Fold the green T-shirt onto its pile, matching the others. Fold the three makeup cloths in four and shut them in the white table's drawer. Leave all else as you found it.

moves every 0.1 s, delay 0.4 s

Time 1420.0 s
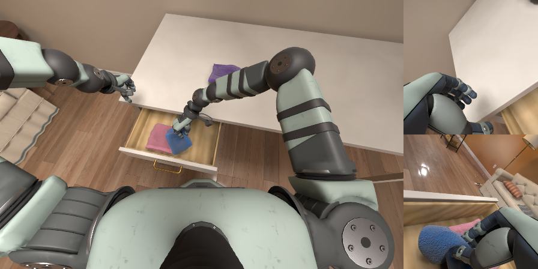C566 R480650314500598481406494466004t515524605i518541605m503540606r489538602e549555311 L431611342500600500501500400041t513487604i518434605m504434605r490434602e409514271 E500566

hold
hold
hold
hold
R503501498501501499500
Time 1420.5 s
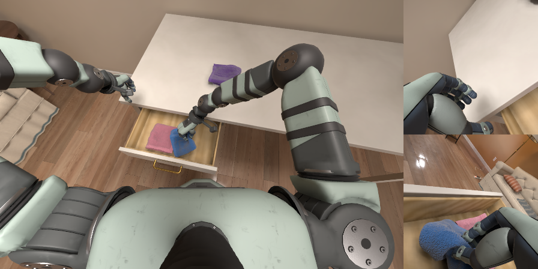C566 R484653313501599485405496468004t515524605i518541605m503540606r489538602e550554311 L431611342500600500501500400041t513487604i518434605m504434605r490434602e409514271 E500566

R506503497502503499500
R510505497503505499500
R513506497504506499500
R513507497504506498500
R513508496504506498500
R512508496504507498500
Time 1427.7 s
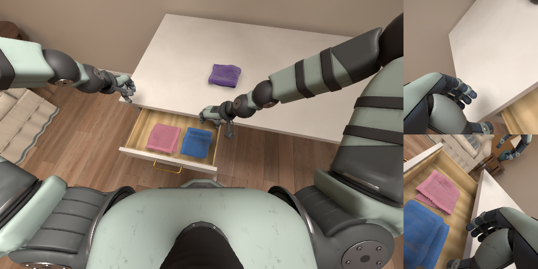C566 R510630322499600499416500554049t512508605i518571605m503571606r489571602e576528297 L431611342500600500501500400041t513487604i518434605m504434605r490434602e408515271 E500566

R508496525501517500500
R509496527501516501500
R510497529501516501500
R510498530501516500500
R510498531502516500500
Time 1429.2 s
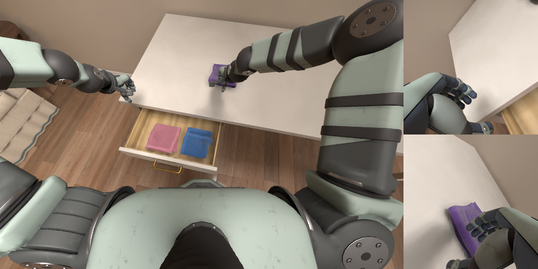C566 R525626372499600506494494600050t512508605i518571605m503571605r489571602e561534303 L431611342500600500501500400041t513487604i518434605m504434605r490434602e408514271 E500566

R505510516501509500500
R503504507501505499500
R501500501
hold
hold
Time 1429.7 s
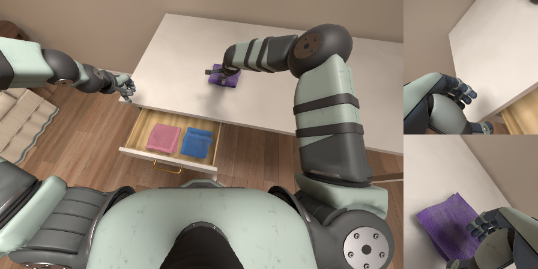C566 R529633386501600508519492598050t512508605i518571605m503571605r489571602e552546309 L431611342500600500501500400041t513487604i518434605m504434605r490434602e409514271 E500566

R501502500
R501505501
R501508501
R501511501501500500500
R501512500
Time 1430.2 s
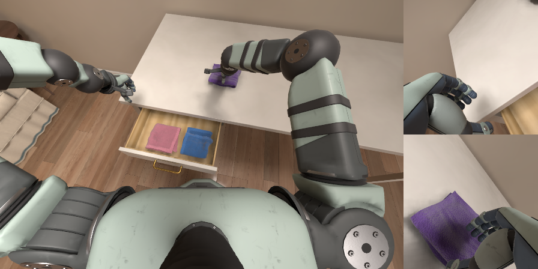C566 R529634387502600509520491598050t512508605i518571605m503571605r489571602e551547309 L431611342500600500501500400041t513487604i518434605m504434605r490434602e408514271 E500566

R501511500501500500500
R501512499
R501512499
R501510499
R501507498
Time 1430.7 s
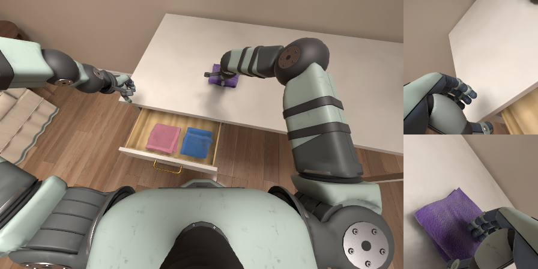C566 R529640388502600510520490597050t512508605i518571605m503571605r489571602e550552310 L431611342500600500501500400041t513487604i518434605m504434605r490434602e408514271 E500566

R501506498
hold
hold
Rm501501500
Rt500502500i500498500m501499500r501498500
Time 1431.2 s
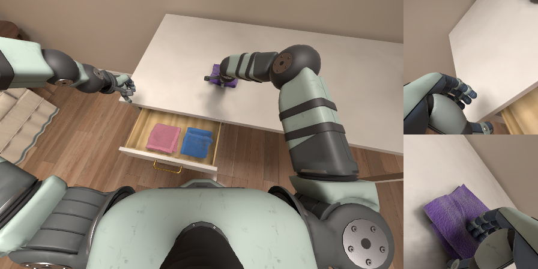C566 R529643389502599511520488597050t512508605i518571605m503570605r489571602e549555311 L431611342500600500501500400041t513487604i518434605m504434605r490434602e409515272 E500566

R501505499499500501500t500505500i500494500m500495500r500495500
R501505500500500501500t500505500r500495500
R501505499500500500500t500505500i500495500m500496501r500495500
R501505499t500504500i500495500m500496501r500495500
R501505499499500500500t500504500i500495500m500496501r500495500
R501505499500499500500t500504500m500495500r500495500
R501505499t500504500i500496500m500495500r500495500
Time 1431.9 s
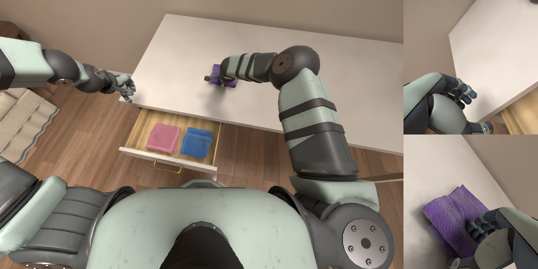C566 R529643390502599513520487597042t513512605i518567605m503567605r489567602e549555311 L431611343500600500501500400041t513487604i518434605m504434605r490434602e409515271 E500566

R501505499500500500500t500504500i500496500m500495500r500495500
Rt500504500i500496500r500495500
R501505498500500500500t500505500i500496501m500496501r500495500
R501505499t500505500i500496500m500495500r500495500
R501505499500500500500t500505500i500495500r500495500
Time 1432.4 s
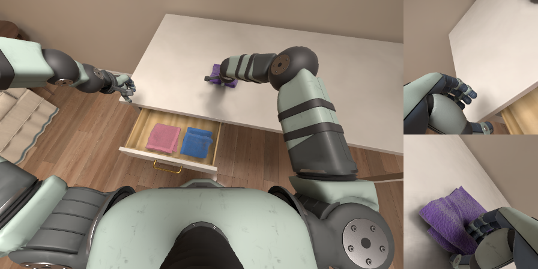C566 R529643391503599515520484597032t513517605i518562605m503561605r489561602e549556311 L431611342500600500501500400041t513487604i518434605m504434605r490434602e409514271 E500566

R501505499t500505500i500494500m500495500r500495500
R502505499500500500500t500505500m500495500r500495500
R502505499t500506500i500494500r500495500
R501505499500500500500t500507499i500493499m501495500r500494500
Rt499507499i500493499m501495500r500494500
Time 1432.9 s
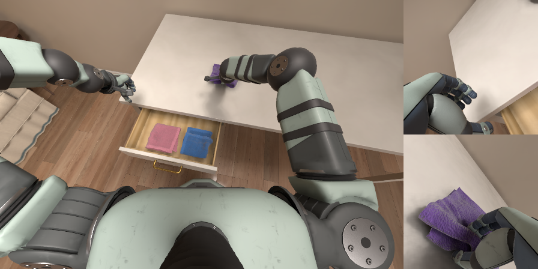C566 R529643392504598518520481596022t513523605i518557605m503557605r489555602e548557311 L431611342500600500501500400041t513487604i518434605m504434605r490434602e409515271 E500566

Rt499503499i500496499m500495500r500494500
Ri500498499m500494500r501493499
Rt500509498i500495499m500498499r501497499
Rt502523492i499488496m501495497
Rt503534485i499481493m501492495
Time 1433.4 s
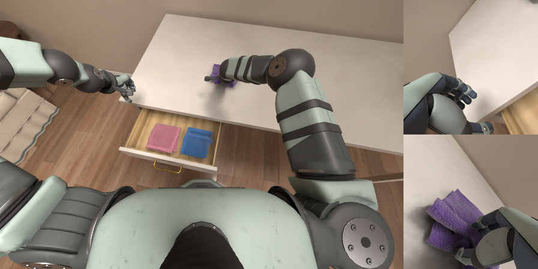C566 R530643393504598520520479596015t513525605i518553606m503552606r489548603e548557311 L431611342500600500501500400041t513487604i518434605m504434605r490434602e409515272 E500566

Rt504535482i499479491m501490495
Rm500490496
Rr501494497
hold
hold
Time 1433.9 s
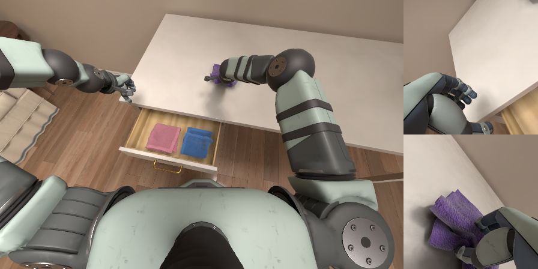C566 R530643393504598520520480596009t513529604i517551606m504551605r490547603e548557311 L431611342500600500501500400041t513487604i518434605m504434605r490434602e409515272 E500566

Rt504532483i499479491r500495498
R502503497m501490496
R502500498
R501497499498500501500
R501492499m500490496
R501489500498500500500
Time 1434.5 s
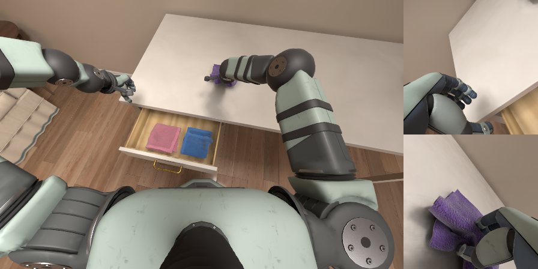C566 R530642393504598520520480596008t513530604i519551606m503551605r489546602e548557311 L431611343500600500501500400041t513487604i518434605m504434605r490434602e409515272 E500566

R502488500
R501486501
R501487501499499501500m501490496
R501488501
R502487501499500500500
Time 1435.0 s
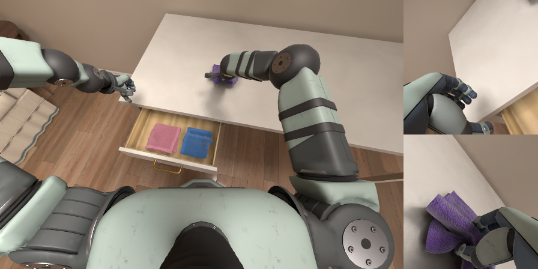C566 R530638393504598517520483596008t514530604i520550606m503550605r489545602e549554310 L431611342500600500501500400041t513487604i518434605m504434605r490434602e408514271 E500566

R502487500498500500500t503533483m500490495
R501488501i496480491
R501490501
R501493500
R501496499
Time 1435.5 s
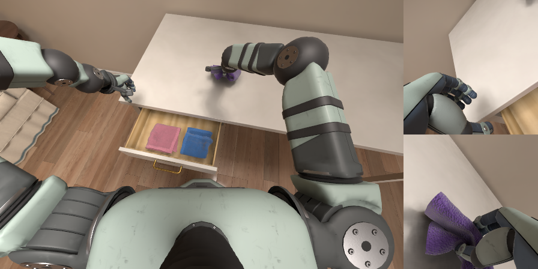C566 R530631394503599514520486597008t514530604i520550606m504550605r489545602e549550310 L431611342500600500501500400041t513487604i518434605m504434605r490434602e408514271 E500566

R501498499
Rt503533482
hold
hold
hold
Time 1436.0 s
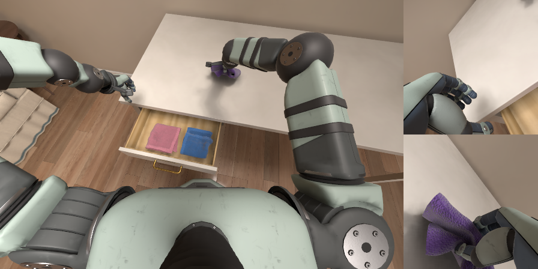C566 R530629395503599514520486597008t514530604i520550606m504550605r489544602e549548309 L431611342500600500501500400041t513487604i518434605m504434605r490434602e408514271 E500566

R501493498499499500500
R501486498499498500500
R500478497499496501500e508489497
R499474495499494501500e509486497
R499472493499493500500e509482494
R496474491498492500500r501497499
R496479490499491500500
R495485489499489500500
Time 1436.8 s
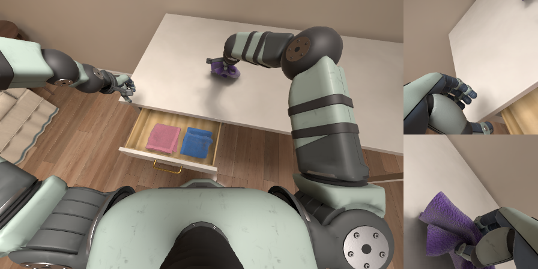C566 R530622394502599512515487598007t514530604i520550606m504550605r489544602e553542307 L431611342500600500501500400041t513487604i518434605m504434605r490434602e409514271 E500566

R494490487499488501500r500497499
R493492484500488501500m500490496
R491492481501488500500
R489492478500487500500r501497499
R488493476500487500500
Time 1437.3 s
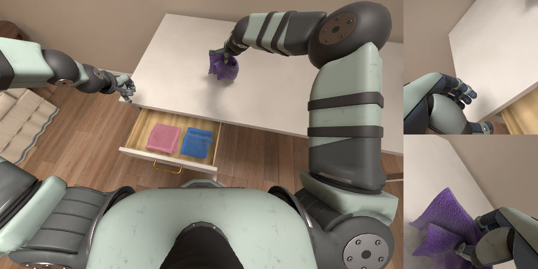C566 R527611389500599510498490599007t516530604i520550606m504549605r490543601e558533303 L431611342500600500501500400041t513487604i518434605m504434605r490434602e408514271 E500566

R487494475500487500500i496479491
R486495475500488500500
R487496475500488500500
R486497475500488501500t500534482m501491496
R486497476500488501500
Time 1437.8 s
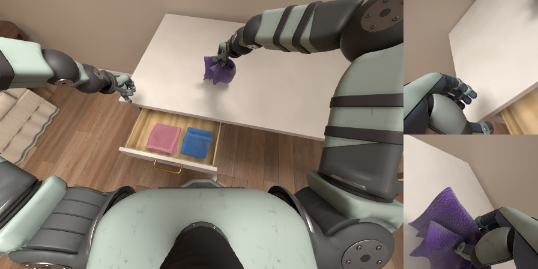C566 R521608378497599510475489596007t517530604i520550606m503548605r490542601e564526298 L431611342500600500501500400041t513487604i518434605m504434605r490434602e408514271 E500566

R487498477500488501500
R487499478501487501500i496478490
R487500478501487501500
R486500477501488502500t499534482m501491496e508502499
R485500477502488502500
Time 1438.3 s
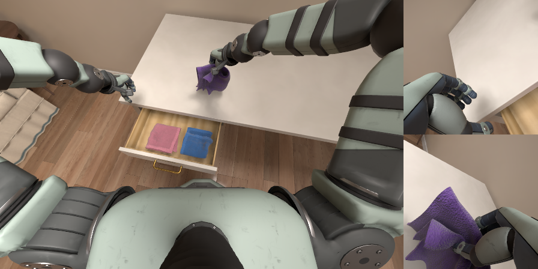C566 R513606366494599510453489588006t518530605i520550606m503548605r490541601e568522295 L431611342500600500501500400041t513487604i518434605m504434605r490434602e408514271 E500566

R485500477502488502500
R484499477502487502500
R484500477501487502500
R484501477501488501500
R484501479502488501500
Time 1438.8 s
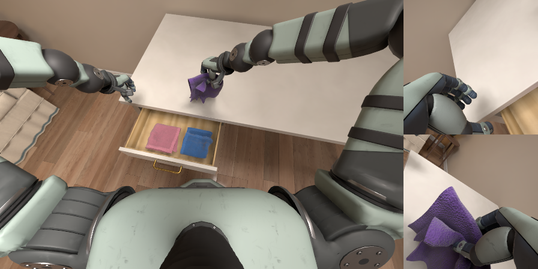C566 R503607352489599511433485573006t519531605i519551606m503547605r490541601e571522293 L431611342500600500501500400041t513487604i518434605m504434605r490434602e408514271 E500566

R484500479502487502500m501491496
R485501480501488502500
R484501481501489502500t497533482
R483502481501490503500
R483503480501491503500i497476490
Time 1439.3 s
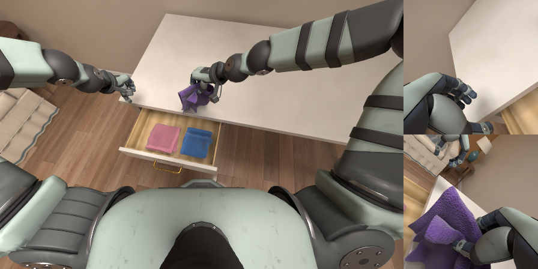C566 R495607342484598511419481556005t521531604i519551606m503547605r491540601e571522294 L431611342500600500501500400041t513487604i518434605m504434605r490434602e408514271 E500566

R482503479501492503500i497476489
R481504479501493503500
R481506480501493503500t496533482
R481507481502492503500
R481508483502492504500
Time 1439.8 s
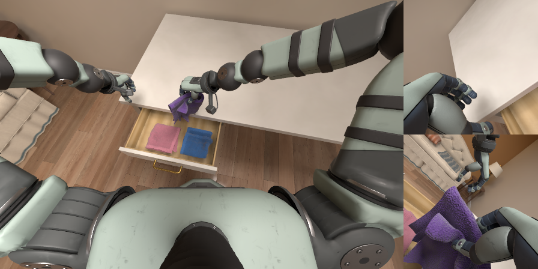C566 R485608332478597509411476539004t522532604i519551607m504546605r491540601e568524296 L431611342500600500501500400041t513487604i518434605m504434605r490434602e408514271 E500566

R481510486501491504500
R481513489501491504500
R482517493501495504500e489523514
R483520496501498503500e488525514
R485522498501500503500
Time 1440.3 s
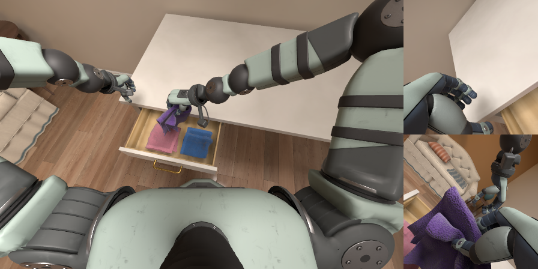C566 R474613322471595508408470525004t523532604i519551607m504546605r491540600e562529301 L431611342500600500501500400041t513487604i518434605m504434605r490434602e409514271 E500566

R487523499
R489524500500500502500
R491524500501500502500
R494519500501500502500
R496514500
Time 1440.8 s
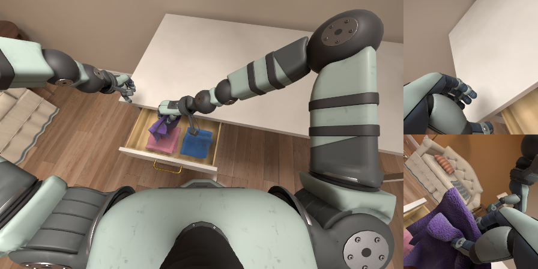C566 R464624319465594507408465519004t523532604i519551607m504546605r491540600e555542307 L431611342500600500501500400041t513487604i518434605m504434605r490434602e409515271 E500566

R499507500
hold
hold
hold
hold
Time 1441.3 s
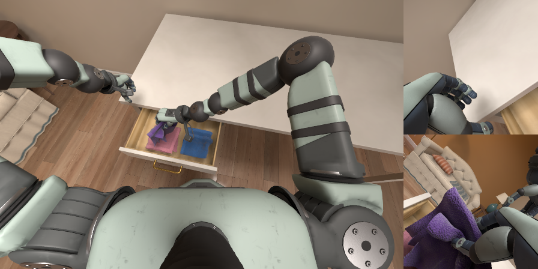C566 R460634320463593507409463519003t523532604i519552607m504546605r491540600e551551310 L431611342500600500501500400041t513487604i518434605m504434605r490434602e409514271 E500566

hold
R501498500
hold
hold
hold
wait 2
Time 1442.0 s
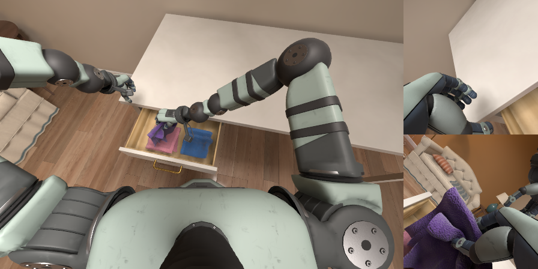C566 R460634320463593507409462519003t523532604i519552607m504546605r491540600e551551310 L431611342500600500501500400041t513487604i518434605m504434605r490434602e409514271 E500566

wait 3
R502502498
R504505498500499499500
R507508498500498498500
R509510498500498498500
R511510497500498498500
R513509496500497498500
R514507496500497498500
R514506496499498498500
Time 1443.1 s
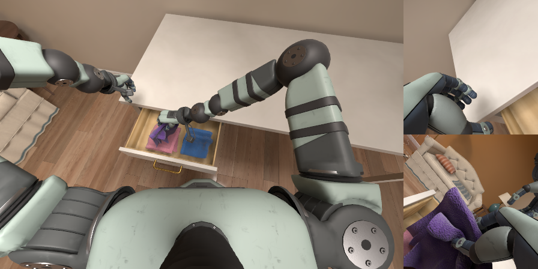C566 R462638320465594506408465517003t523532604i519552607m504546605r491540600e552552310 L431611342500600500501500400041t513487604i518434605m504434605r490434602e409514271 E500566

R514506496499498498500
R514506496500497498500
R514506496500497498500
R514506496500498498500
R513506497500498498500m500492496
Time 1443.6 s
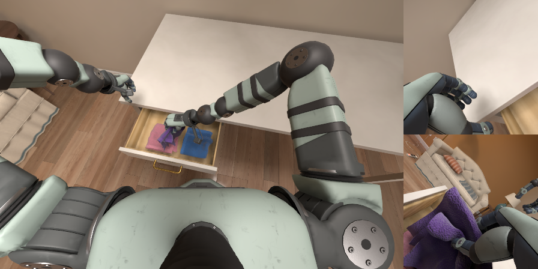C566 R469642318469595504406469513003t523532604i519551607m504546605r491540600e554553311 L431611342500600500501500400041t513487604i518434605m504434605r490434602e409514271 E500566

R513506496500498498500
R513507496500498498500
R513508496500498498500
R513508496500498498500
R513507497500498498500
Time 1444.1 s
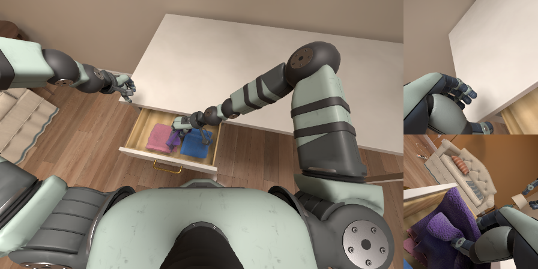C566 R476646316472596503404472509003t523532604i519551607m504545605r491540600e557553311 L431611342500600500501500400041t513487604i518434605m504434605r490434602e409515271 E500566

R513508497500498498500
R512508497500498498500
R512508497e509506500
R512508497500499499500
R513509496500498499500
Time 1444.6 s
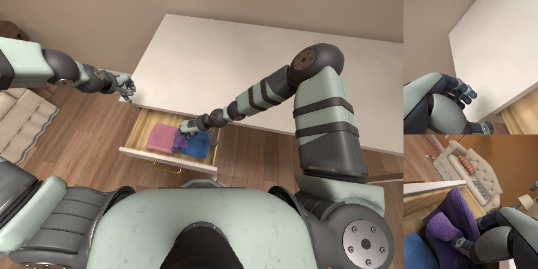C566 R483651315476597502403476506003t524532604i519551607m504545604r491540600e560554311 L431611342500600500501500400041t513487604i518434605m504434605r490434602e408515271 E500566

R513509496500498498500
R512509497
R511509497500500499500
R512510497500500499500
R512509497
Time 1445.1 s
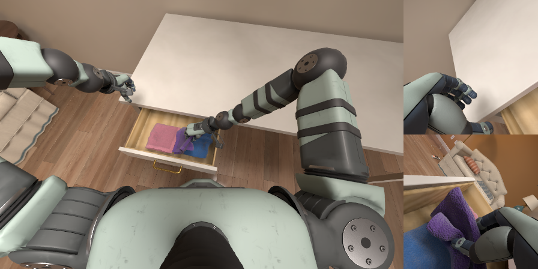C566 R490655313479598501402479503003t524532604i519551606m504545604r491540600e563557311 L431611342500600500501500400041t513487604i518434605m504434605r490434602e408514271 E500566

R512509497500500499500
R512508497500500498500
R510507497
R507505498500500499500
R504502499
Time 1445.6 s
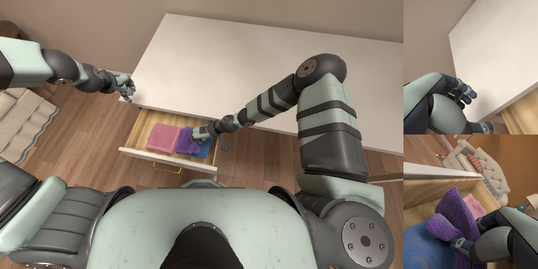C566 R496661312480598501402480503003t524532604i519551606m504545604r491540600e566560311 L431611342500600500501500400041t513487604i518434605m504434605r490434602e408514271 E500566

hold
hold
hold
R501499498500500498500
R502499498500500497500t493521490i498486494m500501499r499507502
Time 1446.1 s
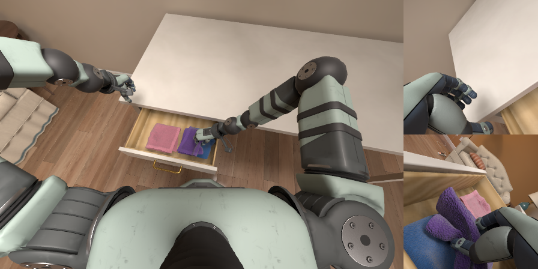C566 R499663312482598501402482503003t524532604i519551606m504544604r491540600e567561311 L431611342500600500501500400041t513487604i518434605m504434605r490434602e408514271 E500566

R502499498500500497500t490497499i499505499m500513501r499517502
R503499498500501496500t489480500i499517499m500524501r499526502
R503499499500501496500t489476500i500519499m500522501
R502499499500500497500t493476499i500517499m500516500
R502499498500500497500t498489500i500507500m500506500r500507499
R502498498500501496500t500498500i500501500m500501500
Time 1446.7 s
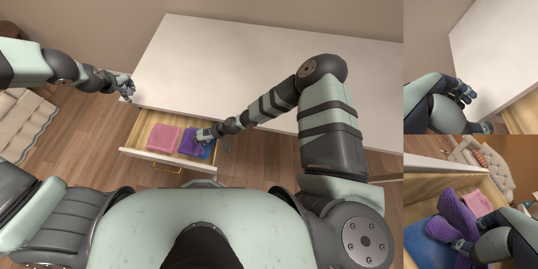C566 R500663311488599500401488504025t515522605i518560606m504561605r489559603e566559311 L431611342500600500501500400041t513487604i518434605m504434605r490434602e408514271 E500566

R502498498500501496500i500498500
R502499498500500497500
R503499499500500497500
R503499499500501497500
R502499498500501497500
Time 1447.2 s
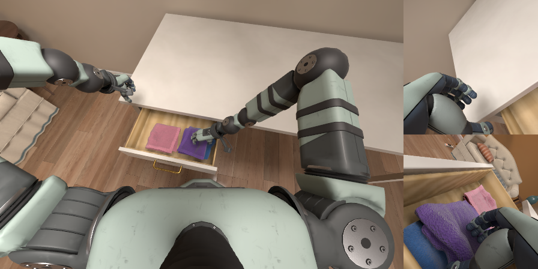C566 R501662311494600500400494505050t512507604i518571605m504570605r489569602e563555310 L431611342500600500501500400041t513487604i518434605m504434605r490434602e408514271 E500566

R502499498500500496500t500501500
R502499498500500496500
R502499498500501497500
R502499499
hold
